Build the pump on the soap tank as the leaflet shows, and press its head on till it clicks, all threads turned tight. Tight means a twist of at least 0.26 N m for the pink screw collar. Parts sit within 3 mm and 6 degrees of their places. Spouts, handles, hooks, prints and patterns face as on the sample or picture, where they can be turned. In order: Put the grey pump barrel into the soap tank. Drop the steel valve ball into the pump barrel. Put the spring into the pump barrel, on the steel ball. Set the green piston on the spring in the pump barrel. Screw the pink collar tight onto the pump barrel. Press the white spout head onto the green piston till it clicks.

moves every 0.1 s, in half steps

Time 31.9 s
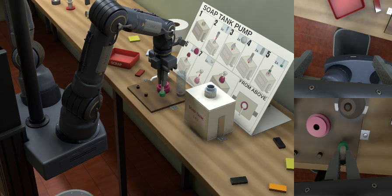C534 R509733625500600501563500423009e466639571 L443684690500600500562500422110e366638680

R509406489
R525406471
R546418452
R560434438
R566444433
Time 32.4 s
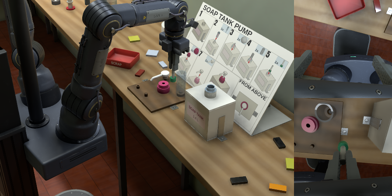C534 R520711615500600501563501423009e462639564 L443684690500600500562500422110e366638680

R568452431498500499500
R569454429
R569456429
R570454428
R566458430
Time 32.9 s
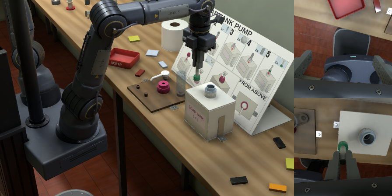C534 R540699596500600500563500423009e466640566 L443684690500600500562500422110e366638680

R561466436e534508527
R546488452
R528508471
R511512486
hold
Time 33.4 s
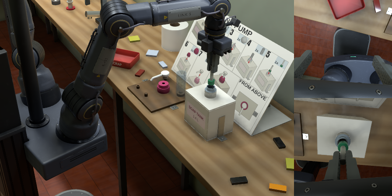C534 R549698587500600500563500423009e472642570 L443684690500600500562500422110e366638680

hold
hold
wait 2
R496498502
hold
hold
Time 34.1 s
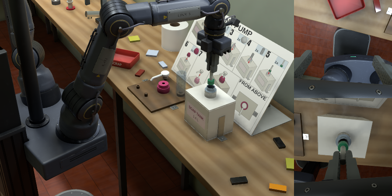C534 R549698588500600500563500423009e472642570 L443684690500600500562500422110e366638680

hold
R498508499
R498516499
R498518499
R498514499
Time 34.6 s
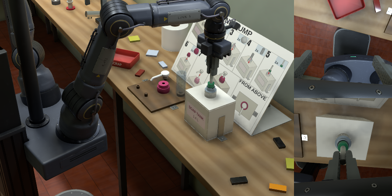C534 R549701587500600500563500423009e472642570 L443684690500600500562500422110e366638680

R497516500
R497520500
R497522500
R497522500
R497524500
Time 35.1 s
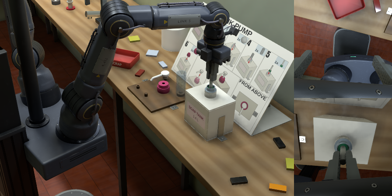C534 R549707587500600500563500423009e472642570 L443684690500600500562500422110e366638680

R498522499
R498520499
R498522499
R498524499
hold
R500524500
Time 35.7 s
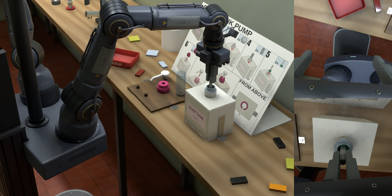C534 R549708588501600500563499423009e473642570 L442684690500600500562500422110e366638680

hold
R500522500
R500512500
R500502500500498503522
R498500499
R498500499500500500500
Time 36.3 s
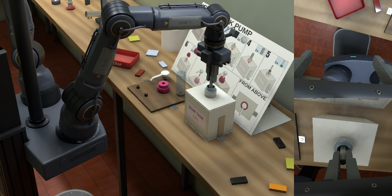C534 R549708588500600500564500423009e473642570 L443684690500600500562500422110e366638680

hold
hold
hold
R497494500
R497474500501492498500
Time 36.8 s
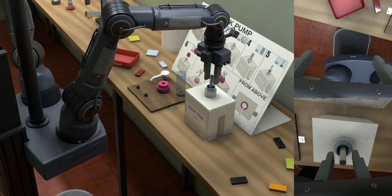C534 R549708588500600500564500423031e473642570 L443684690500600500562500422110e366638680

R495454503501484498500
R482452519500476500500
R470464540500470500500
R456486562500466500500
R443506578500466500530
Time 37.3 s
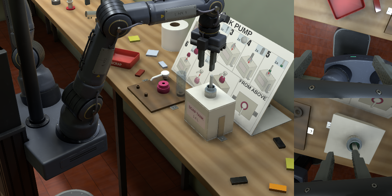C534 R543699596500600500580500440031e470641569 L443684690500600500562500422110e366638680

R441516584500466500500
R441516584500466500500
R440518585500466500500
R441516584500468500500
R441516584500468500500
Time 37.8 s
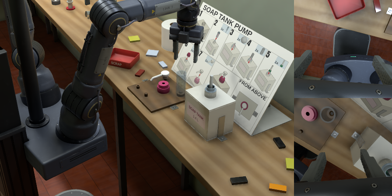C534 R528704619500600500595500468061e466640569 L443684690500600500562500422110e366638680

R443518582500468500500
R446524577502466501500
R448532571502464501500
R456544559500466500500
R466556547500466500500
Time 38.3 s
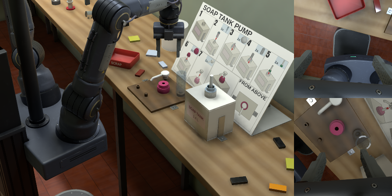C534 R514712639500600500600500500061e468640576 L443684690500600500562500422110e366638680

R479566529502468501500
R486576517502468501500
R492582507501470498500
R496580502501472498500
R498566499500478500500
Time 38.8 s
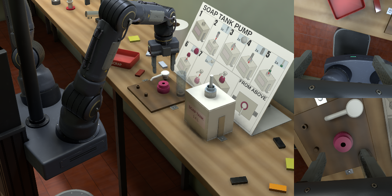C534 R510732643500600500596500528061e473642582 L443684690500600500562500422110e366638680

R500548497500484500500
R498522499
R498506499
hold
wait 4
R500498497
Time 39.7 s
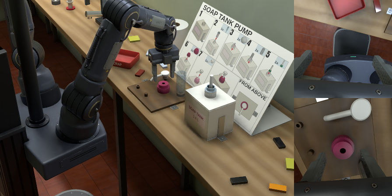C534 R510739643500600500594500535061e475643584 L443684690500600500562500422110e366638680

hold
hold
hold
R498516499e500500513
R497534498
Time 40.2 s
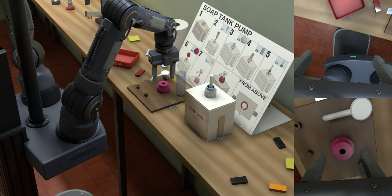C534 R511741643500600500594500534061e475643585 L443684690500600500562500422110e366638680

R497538498
R498532499
R498518499
R498506499
hold
R498498499500500500473
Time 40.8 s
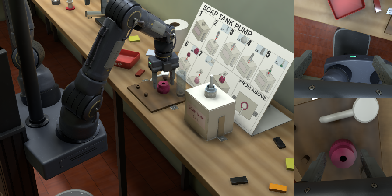C534 R510747643500600500594500535061e476644588 L443684690500600500562500422110e366638680

hold
hold
hold
hold
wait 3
R498496499
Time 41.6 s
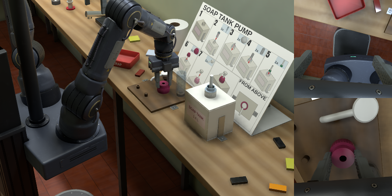C534 R510747643500600500594500535039e476644588 L443684690500600500562500422110e366638680

R498474499500496500500
R498448499500490500500
R498418499500480500500
R500402497500472500500
R505400491500466500500
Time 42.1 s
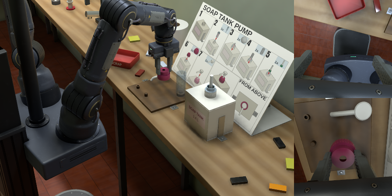C534 R511729643500600500587500550039e473642582 L443684690500600500562500422110e366638680

R511406480500464500500
R524420460500464500500
R535428443500464500500
R545440431500466500500
R552446419500466500500
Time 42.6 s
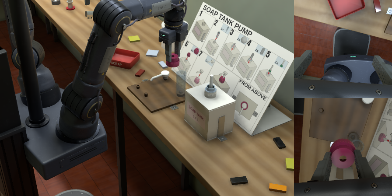C534 R520709629500600501565500576039e469640571 L443684690500600500562500422110e366638680

R554456415500468500500
R556458414498466499500
R556460414498466499500
R556460414498466499500
R557460412500466500500
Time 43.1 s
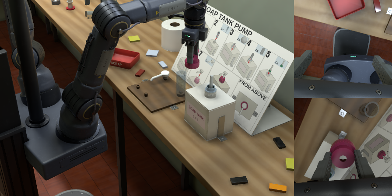C534 R536698606500600500539500592039e468641566 L443684690500600500562500422110e366638680

R554462415500466500500
R553466417500466500500
R548474423498468499500
R534494448498474499500
R517512472498480499500
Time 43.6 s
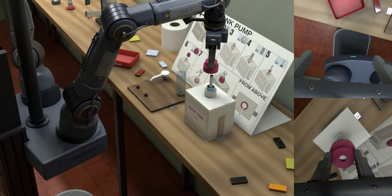C534 R549692588500600500512500599039e474643566 L443684690500600500562500422110e366638680

R506512489501488498500
R498502496501496498500
hold
hold
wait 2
R496500502
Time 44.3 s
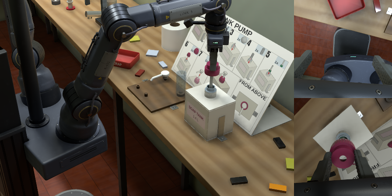C534 R549693587500600500508500600039e474643566 L443684690500600500562500422110e366638680

hold
hold
R497498500
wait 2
R497520500
R497540500
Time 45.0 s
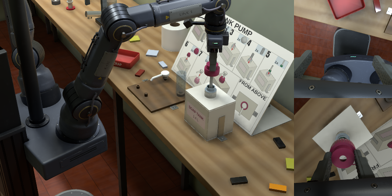C534 R549695588500600500508500600039e474643566 L443684690500600500562500422110e366638680

R497544498499500502500
R498534499
R498526499
R498522499
R498526499
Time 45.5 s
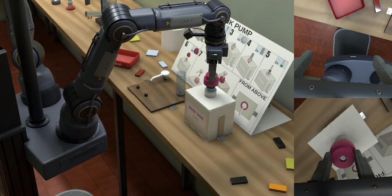C534 R549705587499600500508500600039e474643565 L443684690500600500562500422110e366638680

R497532500
R497530500
R497524500
R498520499
R498518499501506498500
